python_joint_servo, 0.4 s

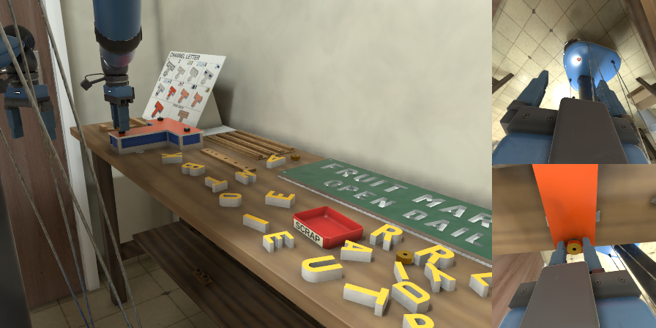R joints -44 41 46 0 -87 69, 498 186 73, 0 0 -100, -42 -91 0, 33. L joints 6 -33 139 0 -106 -1, 230 231 106, 0 -1 -100, 10 -99 1, 92. Torso joints 743. Base. Camera -476 -667 360, 87 39 -32, 41 -91 -1
right.servo_j([-0.764, 0.707, 0.811, 0.002, -1.516, 1.202])
right.gripper.move(0.033)
left.servo_j([0.113, -0.573, 2.425, 0.005, -1.851, -0.010])
left.gripper.move(0.092)
torso.move(0.743)
base.move(0.000, 0.000, 0.000)

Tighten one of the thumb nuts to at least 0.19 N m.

right.servo_j([-0.764, 0.711, 0.807, 0.003, -1.517, 0.232])
